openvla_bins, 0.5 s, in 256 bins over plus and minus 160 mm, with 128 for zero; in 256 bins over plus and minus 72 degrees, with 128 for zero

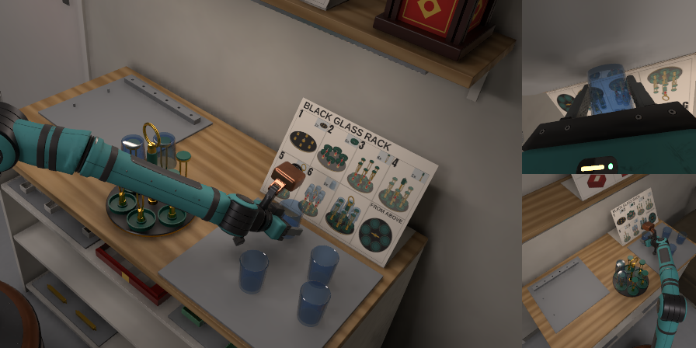R 75 132 1476, 59 16 79, -61 -55 57, 63. Base. Camera 1064, 11 -77 -63

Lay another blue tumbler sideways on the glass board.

88 121 96 100 100 149 124 128 128 128
